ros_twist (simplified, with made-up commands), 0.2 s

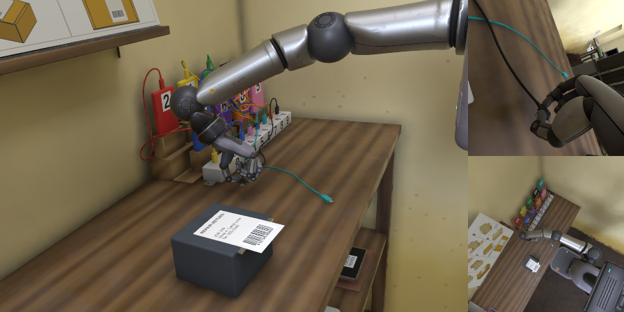R 504 -53 28, -5 11 -99, -90 -43 0, 2, tips 15 28 90, 15 49 91, 6 37 55, -8 35 49. Base. Camera 124 653 419, 45 -81 -38, -88 -46 -8

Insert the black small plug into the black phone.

twist: {linear: {x: -0.033, y: -0.089, z: 0.157}, angular: {x: -0.24, y: -0.13, z: 0.19}}
gripper: {position: 0.000}
thumb: {thumb_x: 0.005, thumb_y: 0.030, thumb_z: -0.015}
index: {index_x: 0.005, index_y: -0.030, index_z: -0.015}
middle: {middle_x: 0.000, middle_y: 0.005, middle_z: -0.005}
ring: {ring_x: 0.000, ring_y: 0.005, ring_z: -0.005}
cmd_vel: {linear: {x: 0.000, y: 0.000}, angular: {z: 0.00}}
